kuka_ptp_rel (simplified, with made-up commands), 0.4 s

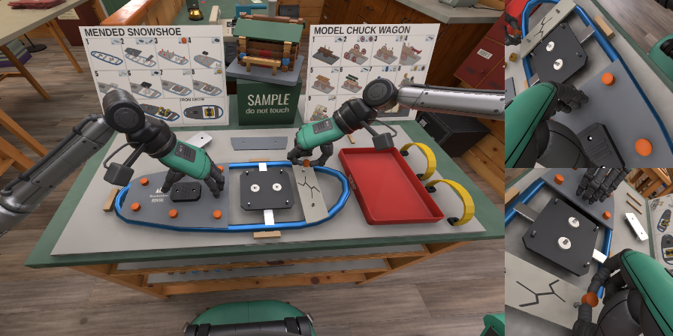R joints 109 60 -116 104 123 -48 -57, 463 -166 880, 0 0 -100, 12 99 0, 5, tips 20 32 106, 18 60 108, 6 45 63, -10 42 56, -22 42 51. L joints 46 43 -41 119 74 -92 -34, 398 119 882, 2 23 -97, -1 97 23, 96, tips 15 12 123, 21 -106 124, 4 -106 125, -13 -107 122, -28 -104 102. Torso joints 232. Base. Head -3 43. Camera 139 -4 1277, 63 -5 -78, -6 -100 1

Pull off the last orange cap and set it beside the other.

R: PTP_REL {A1 0.85, A2 0.14, A3 3.38, A4 -6.59, A5 2.70, A6 -6.18, A7 -1.48}
R: GRIP(0.0)
R: SET_thumb({thumb_x -0.5, thumb_y -3.0, thumb_z 1.0})
R: SET_index({index_x -0.4, index_y 2.7, index_z 1.1})
R: SET_ring({ring_x -0.1, ring_y 0.9, ring_z 0.0})
L: PTP_REL {A1 2.46, A2 -0.23, A3 1.60, A4 1.28, A5 2.59, A6 -2.95, A7 1.98}
L: SET_middle({middle_x 1.0, middle_y 7.5, middle_z 2.4})
